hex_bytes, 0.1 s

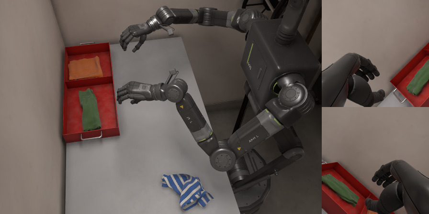R -142 959 1097, -50 82 -28, -72 -57 -39, 39, tips 15 20 124, 21 75 125, 4 74 125, -13 75 122, -27 77 109. L -128 934 775, -52 85 10, 83 53 -17, 32, tips 15 -23 124, 21 -70 125, 4 -70 125, -12 -71 122, -27 -72 109. Base. Camera 1234, 0 79 62, 100 0 0

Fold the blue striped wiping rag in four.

8107FD7F18008008009588008008008008008008008008008008008008008008007FB80C7EF800800800AB9800800800800800800800800800800800800800800800800800800
